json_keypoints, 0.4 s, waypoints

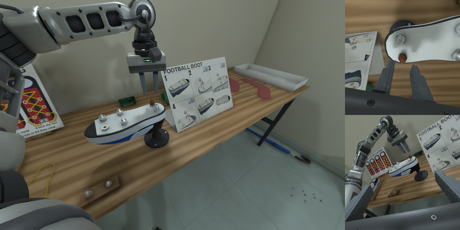R 299 -192 340, 28 95 -16, 88 -32 -36, 110. L 443 264 231, 0 0 -100, -60 80 0, 29. Base. Camera 119 35 429, 72 32 -62, 41 -91 0
{"right": {"points": [265.6, -305.3, 358.6, 242.1, -171.0, 363.3, 355.8, -212.3, 315.8]}, "left": {"points": [443.2, 264.6, 351.5, 428.9, 283.8, 231.4, 458.0, 245.0, 231.5]}, "base": [0.0, 0.0, 0.000]}

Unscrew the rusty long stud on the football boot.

{"left": {"points": [443.7, 265.8, 325.5, 434.5, 287.9, 205.5, 453.2, 243.1, 205.6]}, "base": [0.1, 0.0, 0.000]}
